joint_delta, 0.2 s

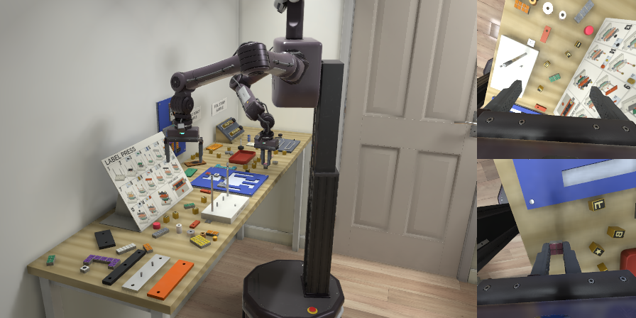R joints 55 30 -117 125 -69 -50 118, 153 -97 51, 0 1 -100, 90 -43 -1, 19. L joints 117 60 -133 97 -69 10 34, 473 374 232, 0 0 -100, 100 0 0, 110. Torso joints 900. Base. Camera 224 1854 766, 3 -94 -34, -100 -3 1

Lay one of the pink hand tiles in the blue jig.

R572425503498456578575492 L501499500499499502499500 T499 B500500500
